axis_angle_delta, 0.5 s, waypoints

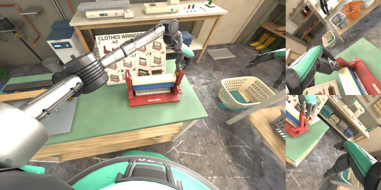R 465 -437 252, 0 1 -100, 93 36 0, 96, tips 15 -12 123, 21 106 124, 4 106 125, -13 107 122, -28 104 102. L 554 -144 184, -2 -1 -100, -22 97 -1, 2, tips 15 -35 124, 16 -60 126, 6 -44 66, -10 -42 59, -22 -40 54. Base. Head 6 50. Camera 113 8 546, 57 7 -82, 11 -99 -1

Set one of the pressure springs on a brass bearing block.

right position: 0.0 0.0 0.0; thumb: 0.0 0.0 0.0; ring: 0.0 0.0 0.0
left position: 0.0 0.0 0.1; gripper: 0.5; thumb: 0.0 0.1 0.0; index: 0.0 -0.2 0.0; middle: 0.0 0.0 0.0; ring: 0.0 0.0 0.0; little: 0.0 0.0 0.0
base: 0.0 0.0 0.0
